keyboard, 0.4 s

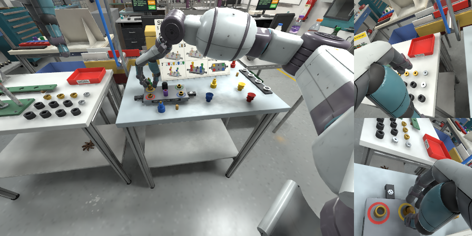R -125 313 542, 0 100 0, -93 0 36, 21, tips 21 38 153, 34 79 155, 9 79 154. L -333 111 410, 0 100 0, 62 0 -78, 119, tips 22 14 152, 30 -130 154, 6 -130 154. Base. Camera 376, 0 71 71, 100 0 0

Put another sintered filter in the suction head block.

R> d1 r15 s1 thumb 0 -1 0
